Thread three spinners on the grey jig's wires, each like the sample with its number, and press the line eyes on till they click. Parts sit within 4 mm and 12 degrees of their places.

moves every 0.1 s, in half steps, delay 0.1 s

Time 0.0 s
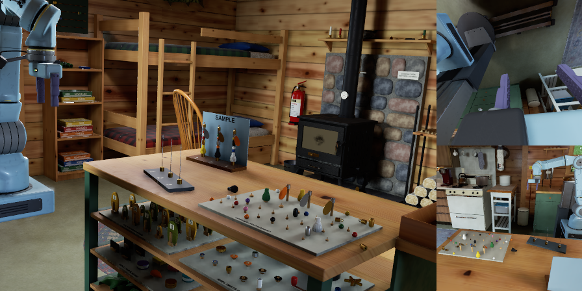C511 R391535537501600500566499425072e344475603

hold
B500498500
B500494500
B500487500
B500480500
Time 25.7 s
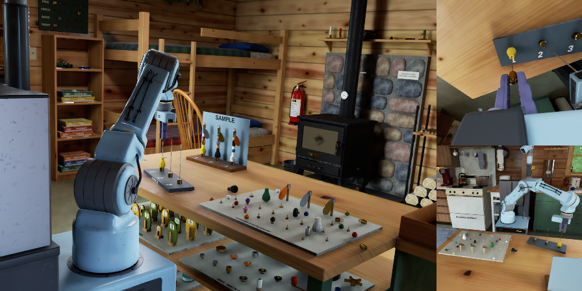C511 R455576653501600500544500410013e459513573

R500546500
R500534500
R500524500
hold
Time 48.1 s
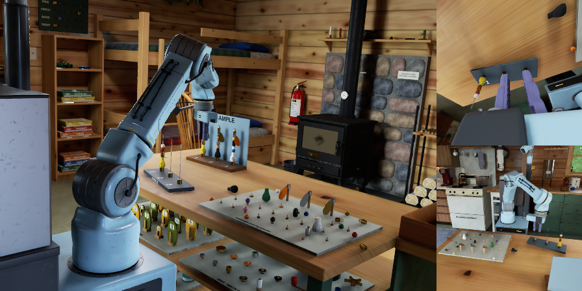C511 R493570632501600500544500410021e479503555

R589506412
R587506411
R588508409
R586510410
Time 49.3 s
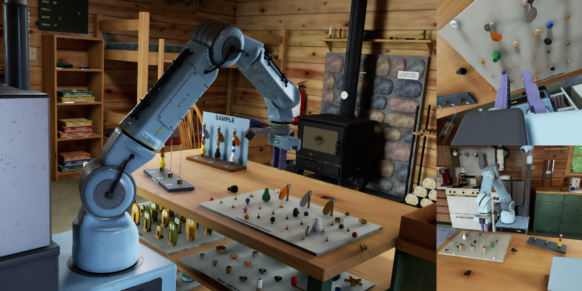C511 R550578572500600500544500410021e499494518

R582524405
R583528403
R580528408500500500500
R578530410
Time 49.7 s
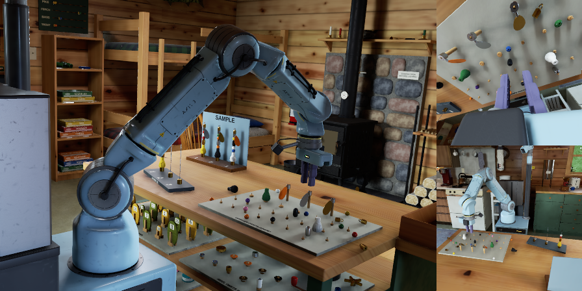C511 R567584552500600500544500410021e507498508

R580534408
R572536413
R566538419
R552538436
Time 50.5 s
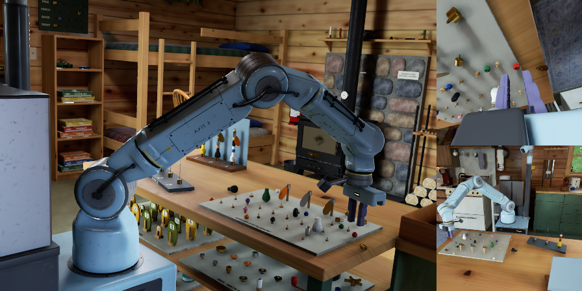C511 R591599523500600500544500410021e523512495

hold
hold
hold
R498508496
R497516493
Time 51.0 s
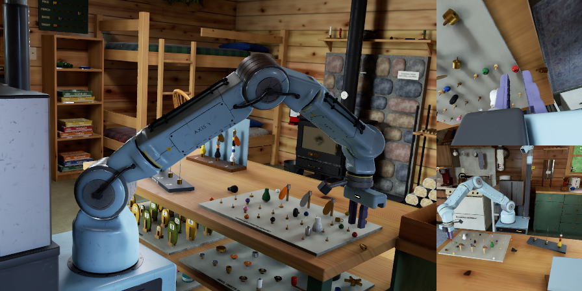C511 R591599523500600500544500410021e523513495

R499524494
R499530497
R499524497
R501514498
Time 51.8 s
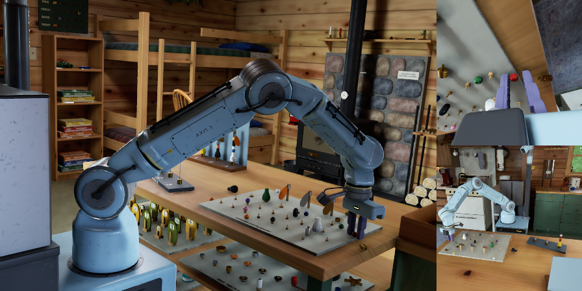C511 R591606522500600500544500410021e525515494

R501500498
hold
hold
R500500500500500500497
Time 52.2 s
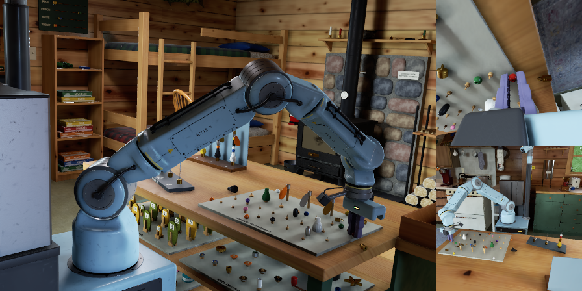C511 R591606521500600500544500410012e525516494

hold
hold
R498486503
R492470509
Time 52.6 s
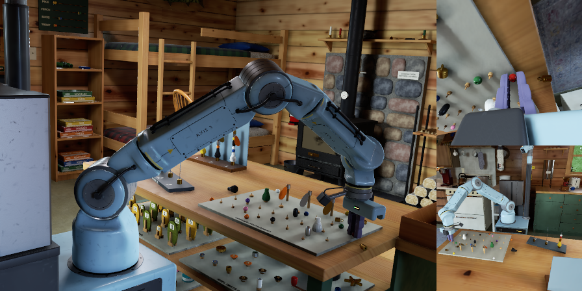C511 R591606521500600500544500410012e525516494

R469458530
R444454555
R424456575
R413460585
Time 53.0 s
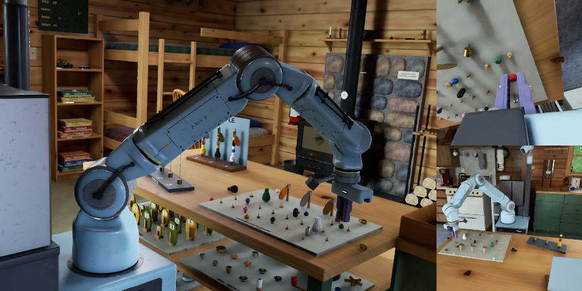C511 R582597530501600500544500410012e520509497

R409466587e451454533
R409470587
R409472587500500500500
R410472590
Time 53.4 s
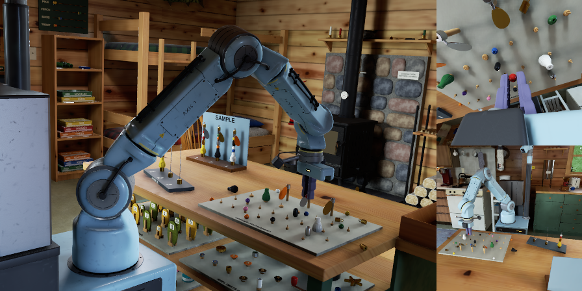C511 R563590549501600500544500410012e509498505

R408474589
R408474589
R410476590501500498500
R410478590e463486536
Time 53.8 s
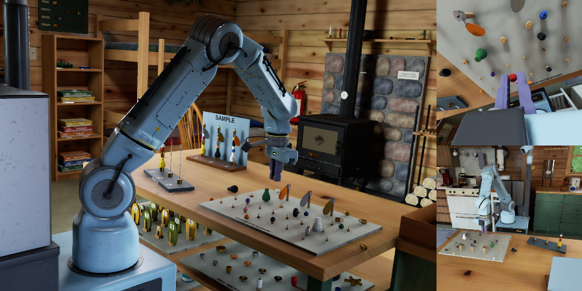C511 R543584569501600500544500410012e498492514

R408478589
R408478589
R406478592
R406478592
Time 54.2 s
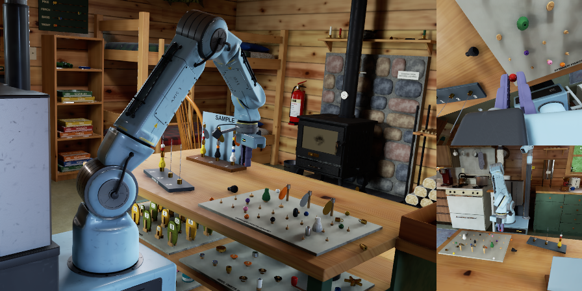C511 R522579588502600500544500410012e490489523

R410480590501500498500
R410482590
R408482589e477516552
R406482592e478520557
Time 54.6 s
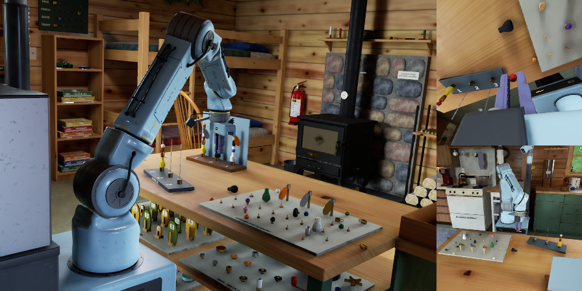C511 R502575608502600501544500410012e482490534

R407484590e473524561
R406484592
R407486590501500498500
R407486590
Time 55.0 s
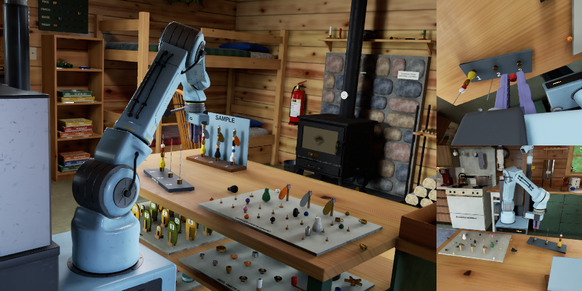C511 R482571628502600501544500410012e476496548

R411488588
R417490582
R427494570
R442496553
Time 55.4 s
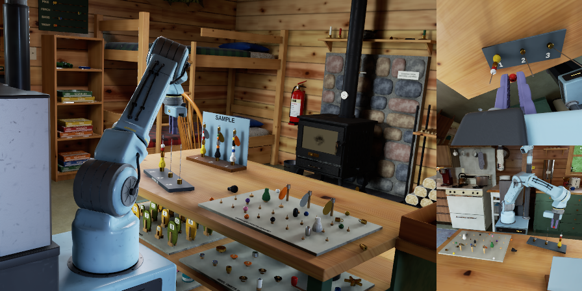C511 R463568646503600501544499410012e466505564

R462498537
R479500522
R491500511
hold
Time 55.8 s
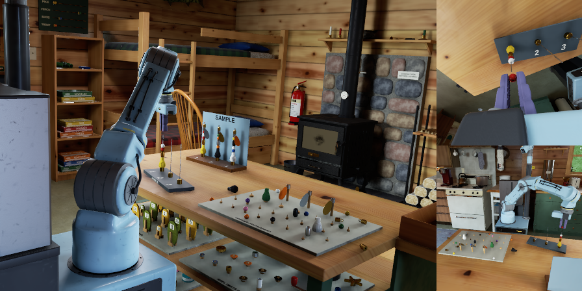C511 R456568653503600501544500410012e460512572

hold
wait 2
R500506500
R500512500
R500512500
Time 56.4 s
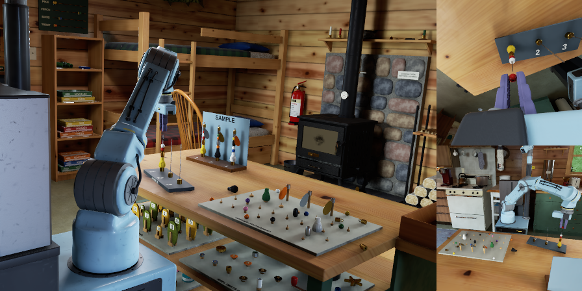C511 R456568653503600501544500410012e460512572

R500508500
R500510500
R500514500
R498526499e513506501
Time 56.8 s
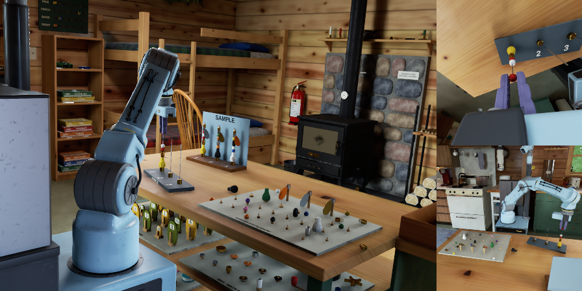C511 R456571654503600501544500410012e460512572

R498538499e514508504
R500538500
R500528500
hold
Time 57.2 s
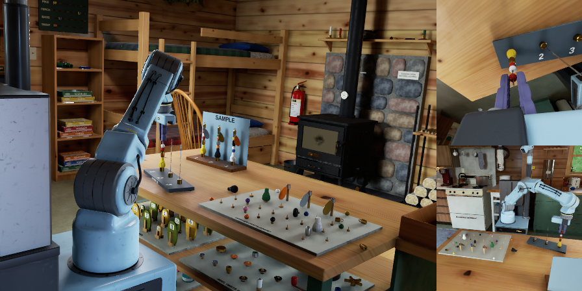C511 R455577653503600501544500410012e462514573

R502504501
hold
R500500500
R500500500500500500509
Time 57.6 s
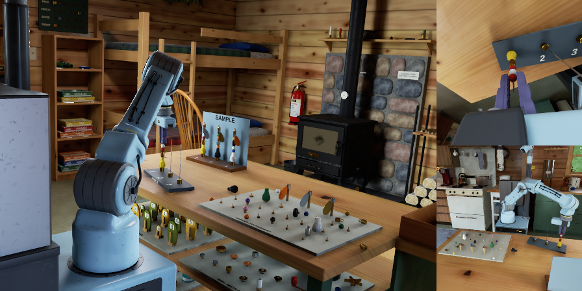C511 R456579654503600501544500410012e462514573

hold
R500500500
hold
hold
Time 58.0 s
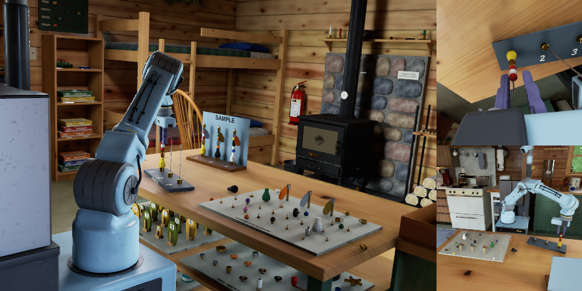C511 R456579653503600501544500410021e462514573

R499500502
R498498503
R498482503
R502464501
R511438493
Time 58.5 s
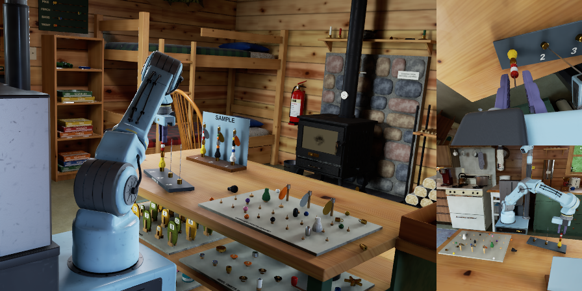C511 R455577654503600501544500410021e462514573

R528422482
R557428463
R585448445
R598468435
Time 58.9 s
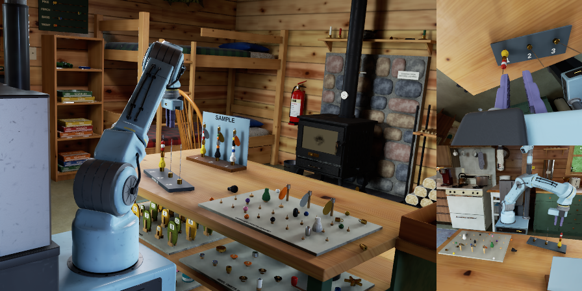C511 R464562648503600501544500410021e463508568

R604482429
R603494431500498500500e552468436
R603502431
R606506430499496502500
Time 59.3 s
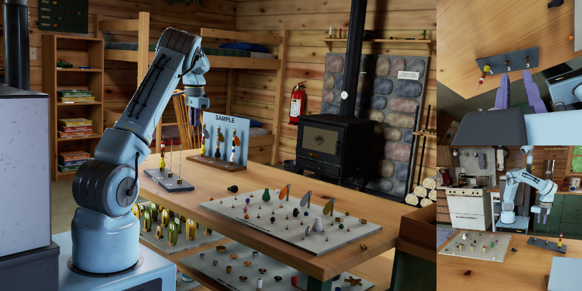C511 R486559633503600502545500410021e474499554

R603510431
R604514429499496502500
R604518429
R602520432499498502500
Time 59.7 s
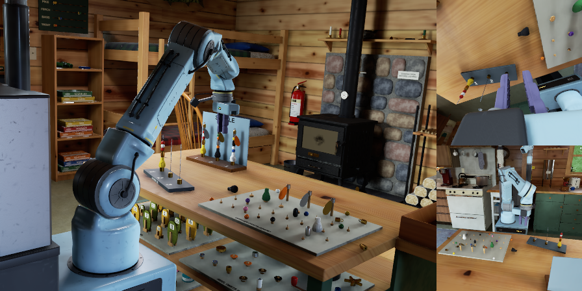C511 R509561618502600501547500412021e483495542

R602524432499496502500
R603526431e548508462
R601528431500496500500e549512465
R599532433e548516469
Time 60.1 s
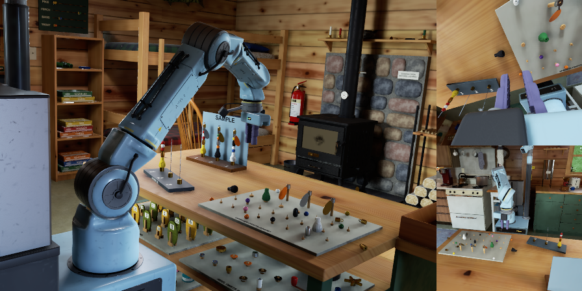C511 R532567603501600501549501413021e492496534

R599536433498498499500e549522472
R601540434497496501500
R598540435
R592546437500498500500
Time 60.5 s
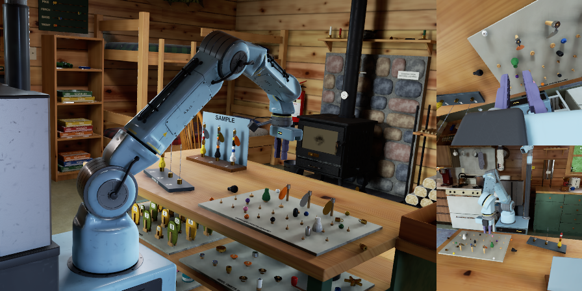C511 R553575588500600500552500414021e503500528

R583548444
R566548456
R546544468500500500500
R525534483
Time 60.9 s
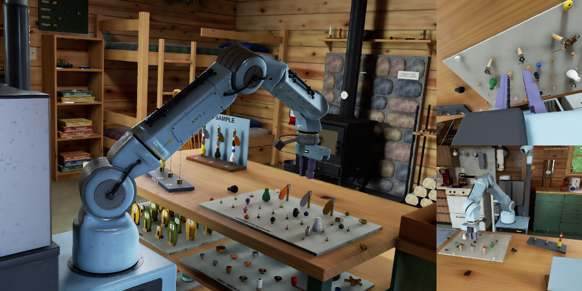C511 R570585577500600500552500415021e513508523

R513526491
R504512498
hold
R500500500
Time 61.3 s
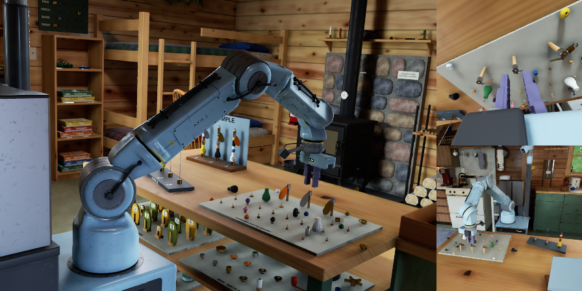C511 R572589575500600500552500415021e516511523

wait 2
R499506497
R500514493
R499526494
R499530497
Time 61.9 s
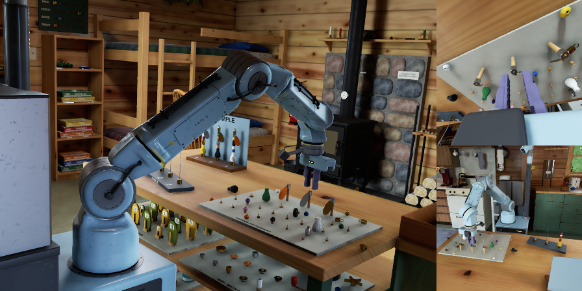C511 R572592574500600500552500415021e516511523

R500524500
R501512498
R501504498
hold
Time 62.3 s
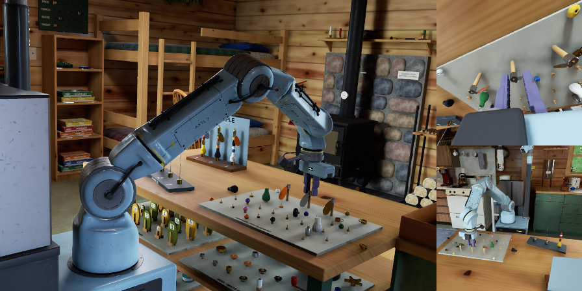C511 R572596574500600500552500415021e518513523

R500500500500500500488
R500500500
hold
hold
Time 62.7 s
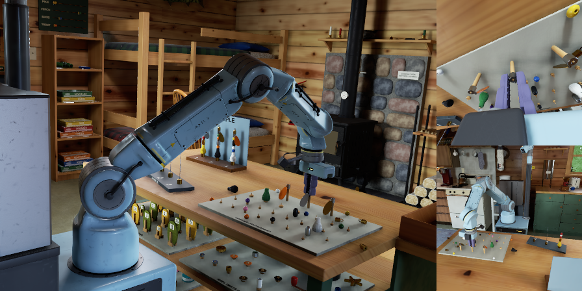C511 R572596574500600500552500415011e518513523

hold
R500500500500500500497
hold
hold
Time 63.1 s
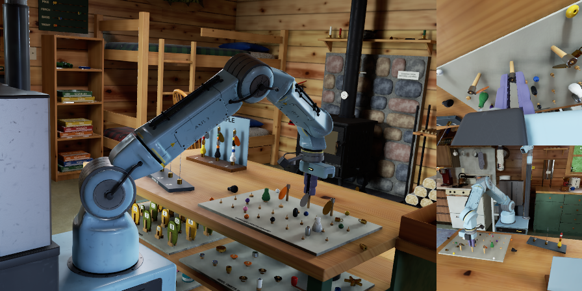C511 R572596574500600500552500415011e518513523

R500482500
R499460502
R490436508500498500500e483476494
R475424517500494500500e474470496
